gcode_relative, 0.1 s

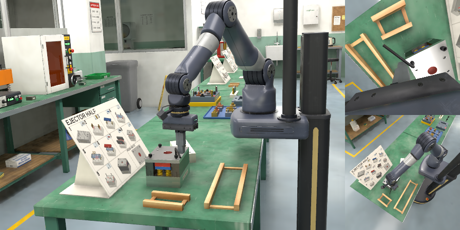R 301 478 140, 0 -1 -100, 98 -20 0, 0. Base. Camera 5 1712 531, 25 -95 -21, -97 -24 -5

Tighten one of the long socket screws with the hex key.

G91 G1 X17.6 Y-3.3 Z-0.3 A0.1 B0.0 C-1.8 S0.0
